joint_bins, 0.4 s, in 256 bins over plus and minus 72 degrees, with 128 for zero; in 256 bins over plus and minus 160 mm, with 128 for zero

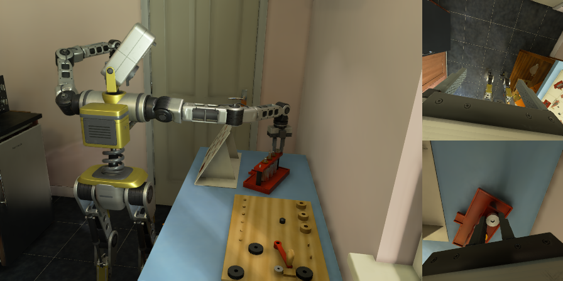R joints 30 87 -29 44 -93 89 -64, 270 -735 989, 0 0 -100, 33 -94 0, 27. L joints 128 28 -113 72 -58 98 -141, 497 179 1227, 0 0 -100, 0 -100 0, 110. Torso joints 467. Base. Camera -1362 -620 1626, 93 13 -35, 14 -99 3

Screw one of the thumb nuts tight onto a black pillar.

129 127 128 127 127 128 212 45 128 128 128 128 128 128 128 255 128 128 128 128
